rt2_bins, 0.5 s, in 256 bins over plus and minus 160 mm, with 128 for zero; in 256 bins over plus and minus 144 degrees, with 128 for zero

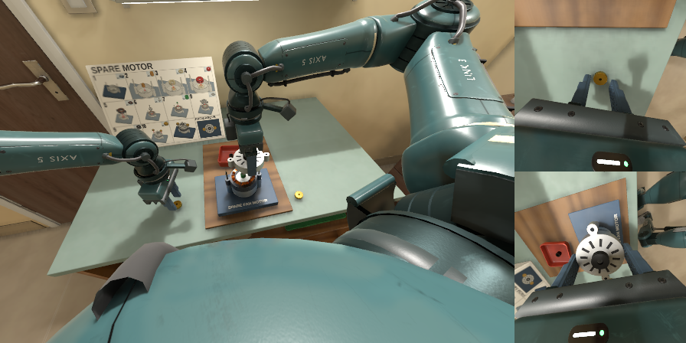R 376 -170 167, 1 -1 -100, -96 30 -1, 77. L 447 46 35, 1 0 -100, -87 49 0, 34. Base. Head -29 50. Camera 97 -38 480, 56 -32 -76, -49 -87 0

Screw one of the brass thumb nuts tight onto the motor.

0 135 138 115 128 128 128 99 128 128 128 128 128 128 175 128 128 128 128 128
